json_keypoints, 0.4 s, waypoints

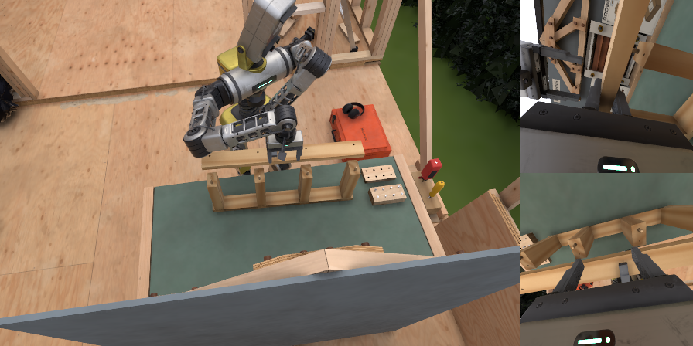R 437 -150 353, 0 -1 -100, -51 -86 0, 86. L 374 -147 288, 86 -51 0, 0 0 -100, 19. Base. Camera 941 -560 1317, -45 27 -85, 57 82 -4
{"right": {"points": [436.9, -149.2, 473.4, 464.3, -104.1, 353.2, 410.1, -195.6, 353.5]}, "left": {"points": [270.8, -85.0, 288.1, 373.8, -146.6, 268.9, 373.8, -146.5, 307.6]}, "base": [0.0, 0.0, 0.000]}

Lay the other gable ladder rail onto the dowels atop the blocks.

{"right": {"points": [437.3, -149.5, 473.3, 464.6, -104.3, 353.1, 410.4, -195.8, 353.4]}, "left": {"points": [303.5, -106.8, 285.5, 407.0, -167.5, 272.5, 406.9, -167.6, 299.1]}}
